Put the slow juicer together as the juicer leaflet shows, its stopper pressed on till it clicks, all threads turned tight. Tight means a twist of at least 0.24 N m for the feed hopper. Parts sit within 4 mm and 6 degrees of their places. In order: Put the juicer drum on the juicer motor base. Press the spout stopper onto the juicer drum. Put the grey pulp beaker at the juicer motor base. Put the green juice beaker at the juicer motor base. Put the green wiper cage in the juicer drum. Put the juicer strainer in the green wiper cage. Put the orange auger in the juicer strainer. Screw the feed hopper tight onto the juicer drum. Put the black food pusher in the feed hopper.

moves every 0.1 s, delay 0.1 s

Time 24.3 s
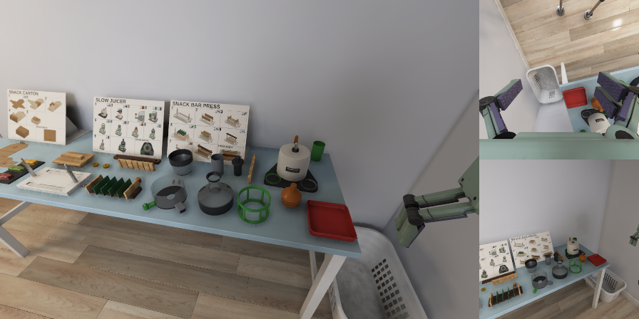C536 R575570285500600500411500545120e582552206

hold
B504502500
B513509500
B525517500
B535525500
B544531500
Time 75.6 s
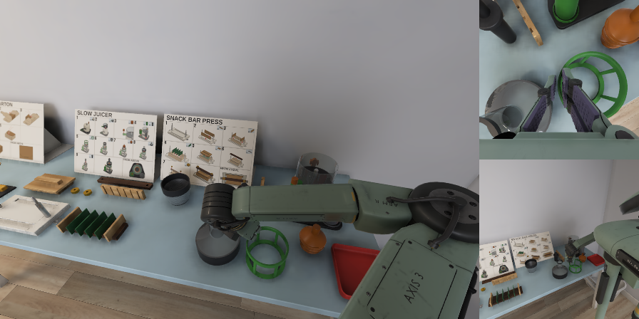C536 R510635340532587536576500435007e578569297

hold
R500489500
R500476500
R500463500
R501455501500501500500
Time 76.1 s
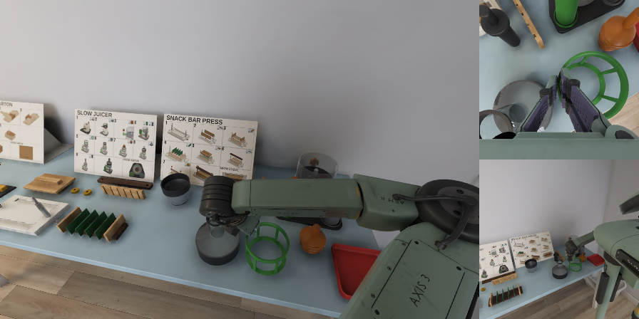C536 R510628339531588536576500435006e578567296

R504450505500502500500
R508449510e500483491
R514453518500502500500
R521457525
R526465532500502499500
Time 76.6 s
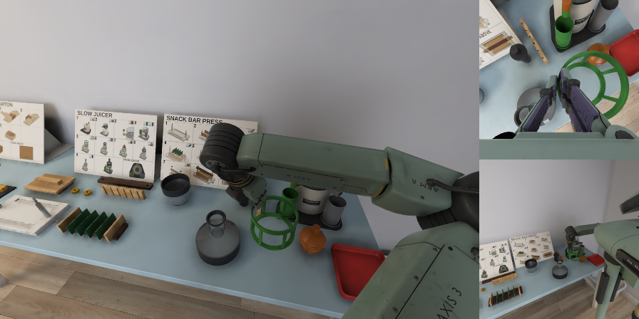C536 R515603345532588535574500432006e579558291

R529473536
R530477538501502499500
R531477539
R531476540501502500500
R531478539e495498506
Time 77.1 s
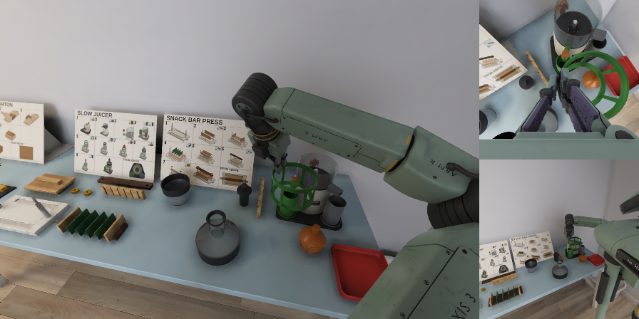C536 R530588364533588534572500430006e579554288

R531479538501501499500e493497508
R529481536501502499500e492497509
R524486532
R520494526501501499500
R513504517
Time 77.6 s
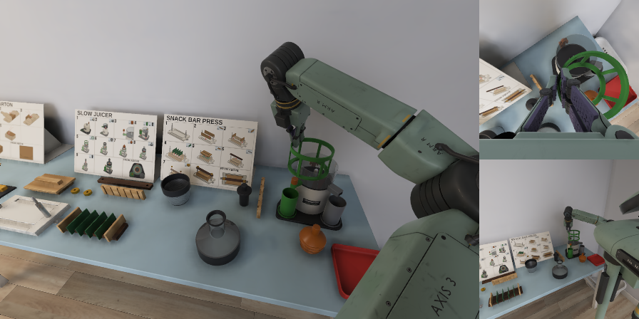C536 R545579383534588533570500428006e575553293

R506510508
R502509503
hold
hold
hold
hold
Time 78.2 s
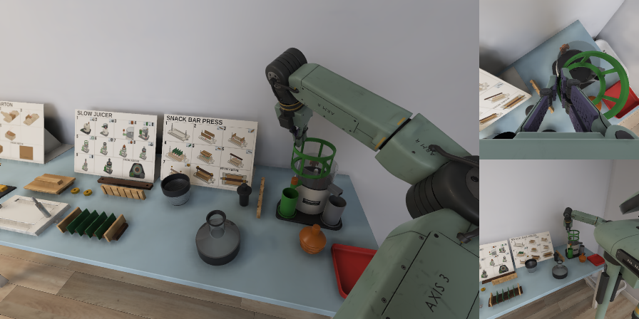C536 R548582386535588533570500428006e575554294

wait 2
R508500507
R516501515501500501500
R520502520
R520502520
R517503517501500500500
R515504514502500500500
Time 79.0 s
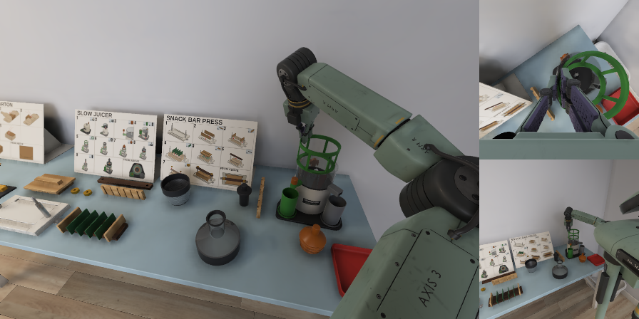C536 R556582394534588534569501428006e574556296

R510507509
R505509505501500500500
R502512502
R501516501
R500521500
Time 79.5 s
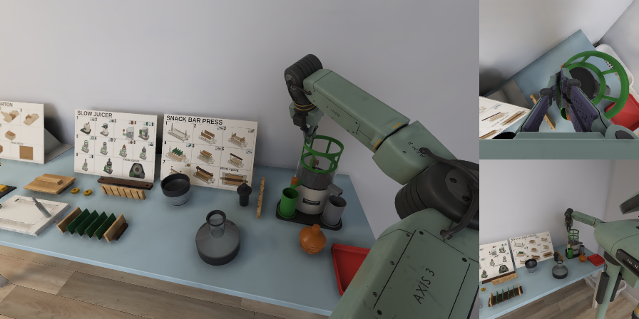C536 R560587398533587535569503428006e574559297

R500524500
R500524500
R500521500
R499517500
R499513499
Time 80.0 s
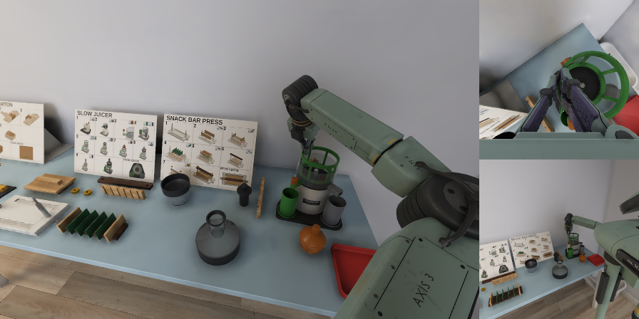C536 R560598398534587536569503428006e577564296

R500506499
hold
R500501500
hold
R500501500500500500515
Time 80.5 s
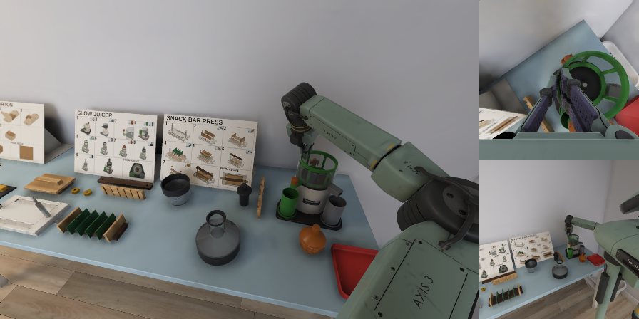C536 R560602398533587536569503428006e578566296

hold
hold
hold
hold
hold
R498488500
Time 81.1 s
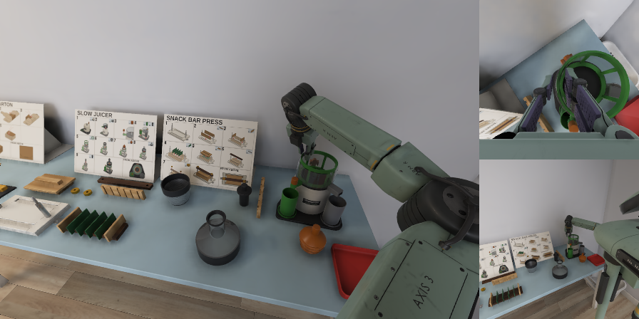C536 R560602398533587536569503428021e578566296

R494477500
R479477499500498500500
R463486498500495500507
R451496497501491499500e491499510
R446504496501488499500
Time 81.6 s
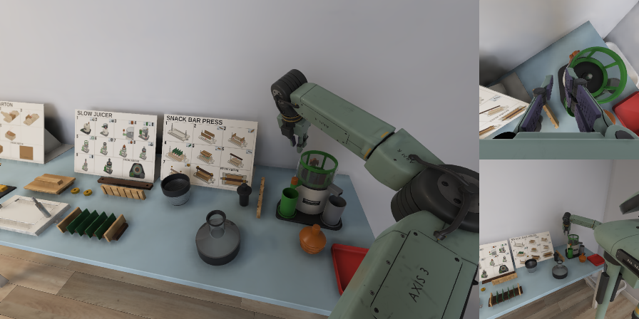C536 R549593398532587538573503432024e575561298

R446509497501487500500
R445510497501486500500
R447510497501486500500
R446510497501486500500
R446510496502486500500
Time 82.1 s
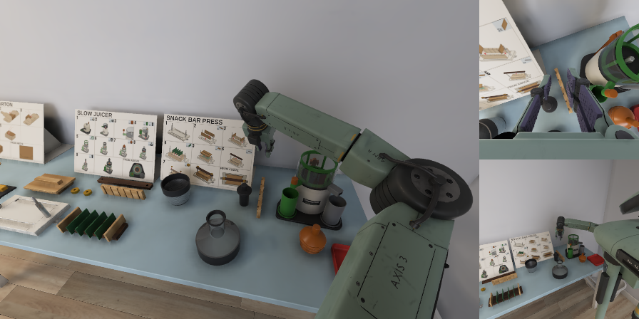C536 R520598396522586546588503452028e570563304

R445510496502486500500
R446509496501486500500
R445510496501486500500
R447510497502487500500
R447509497502486501500
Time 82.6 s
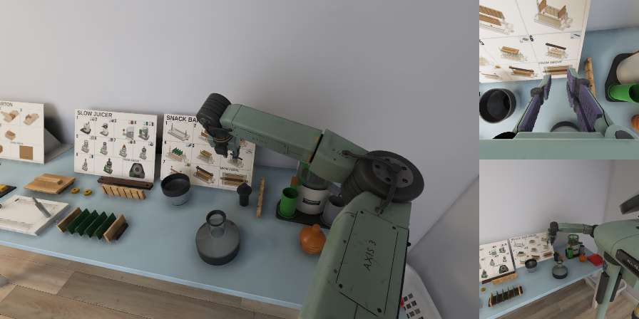C536 R491603394510584553597504475028e561564312

R444509496501485501500
R445510496501486500500
R445510496502486500500
R446510496502486501500
R447509496502486501500
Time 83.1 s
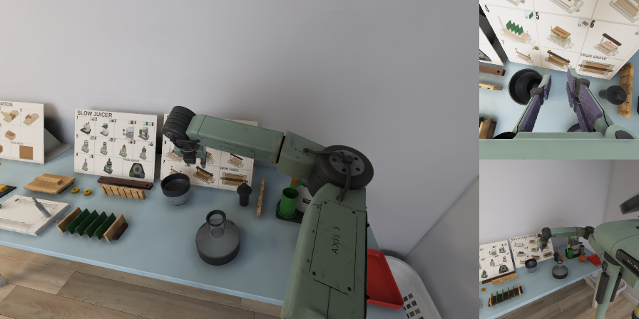C536 R461608392496583556600504502028e548567321

R446509497502486501500
R448510497502487501500
R451512496501488501500
R460514496501489501500
R469515498501491501500
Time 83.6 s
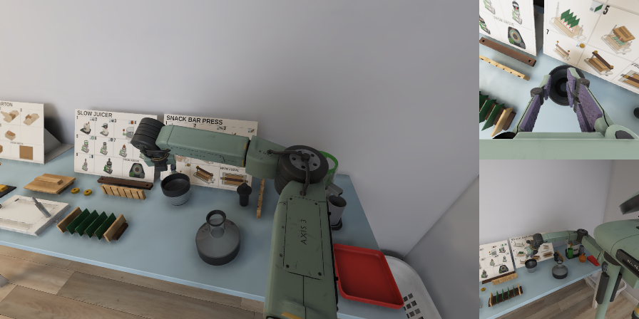C536 R433614390482581555597505525028e532571328

R482515499501494501500
R492514499
R498509500
hold
hold
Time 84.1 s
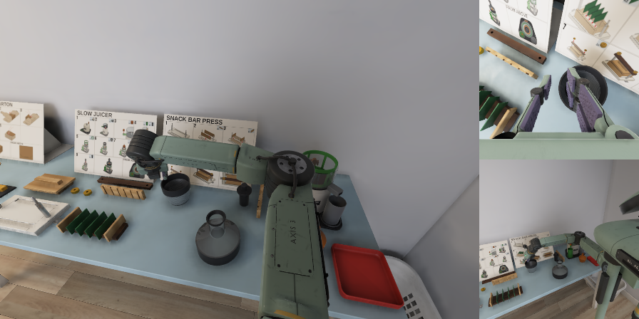C536 R426621390477580555595505532028e527576330

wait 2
R500508499500500500493
R500517499
R501521500
R501520500
R500516500
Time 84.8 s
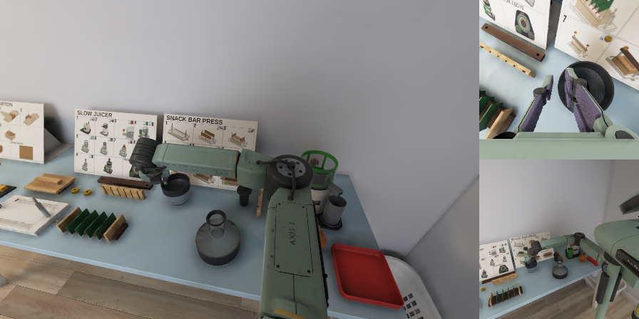C536 R427628390477581555595505532021e527578331

R499512500500500500479
R500508500
R500504500
R500501500
hold
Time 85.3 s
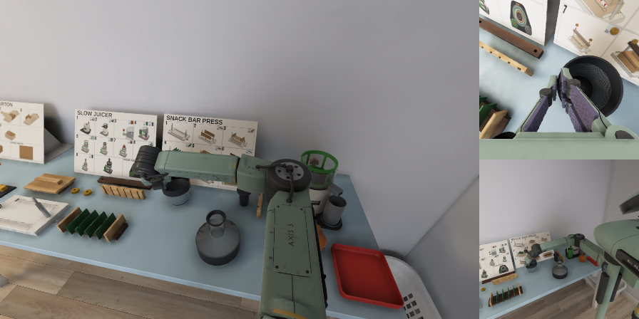C536 R426632390477580555595505532006e527581331

hold
R500489500
R501475500
R503462499
R507455499500501500500
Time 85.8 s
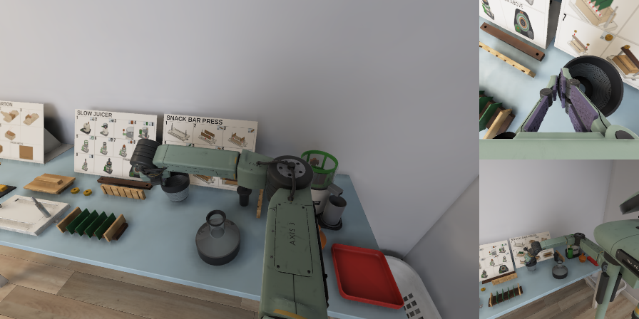C536 R427625390477581555595505532005e528579331

R518454498500504500500
R529456497500506500500
R539465495500506500500
R546475495500506500500
R551481495500506500500
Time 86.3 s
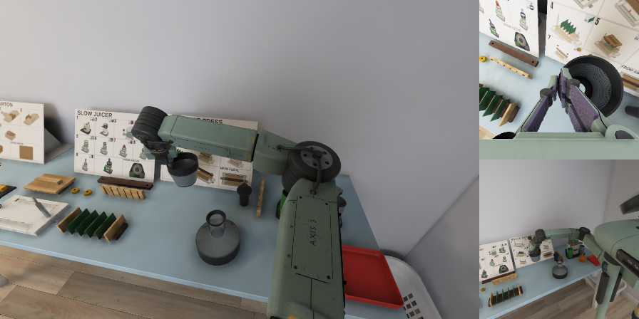C536 R441604388481580557597506524005e536568327

R552484494500505499500e538497482
R553485493500506499500
R552485494499506500500
R554484494499506500500
R553485494500506499500
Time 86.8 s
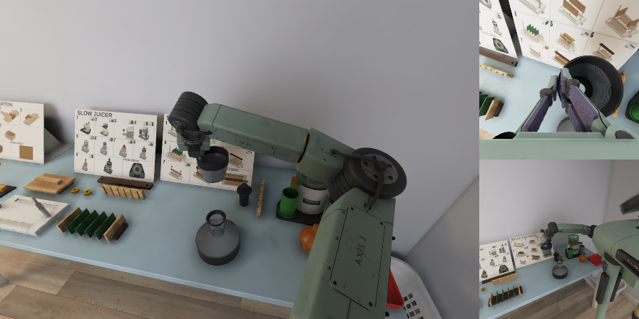C536 R469595384487580558599506514005e556565316

R552485494500506499500
R553485494500506500500
R554484493499506500500
R552485494499506500500
R551485494500506499500
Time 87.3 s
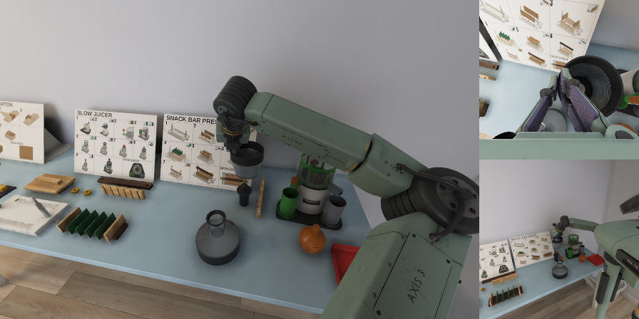C536 R497586380493580559600506504005e573564300

R553485494500506499500
R552485494500506500500e519503473
R552484494500506500500e517504474
R552485493500506499500e515502474
R553484493500506499500e513501475
